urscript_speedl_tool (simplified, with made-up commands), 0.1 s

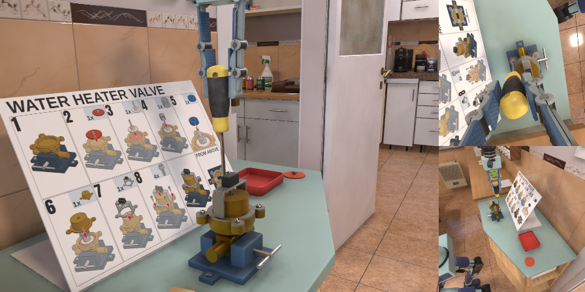R 4 41 590, 0 100 0, 84 0 -55, 33. Base. Camera 1157, -1 23 97, 100 3 0

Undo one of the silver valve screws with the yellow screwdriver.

speedl(in_tool([-0.003, 0.004, 0.021, 0.00, 0.00, 1.32]), a=5)
rq_move(212)
set_base([0.000, 0.000, 0.00])
